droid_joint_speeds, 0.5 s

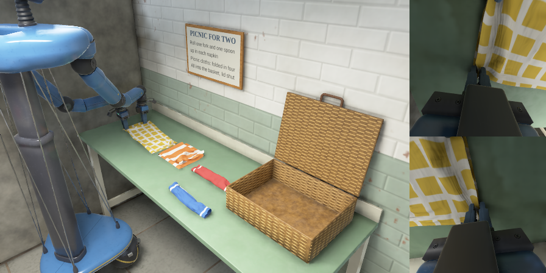R joints -3 35 52 -1 -89 -138, 620 -197 834, -4 -3 -100, 63 77 -5, 12. L joints -36 28 64 3 -86 -1, 506 -114 835, 4 -10 -99, -60 -80 5, 9. Torso joints 727. Base. Camera -1187 -1202 1772, 84 26 -47, 28 -96 -3

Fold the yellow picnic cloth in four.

[0.00, -0.02, 0.04, -0.01, -0.02, 0.00, 0.97, -0.01, -0.01, 0.01, 0.00, 0.00, 0.00, 0.99, 0.000, 0.000, 0.000, 0.000]
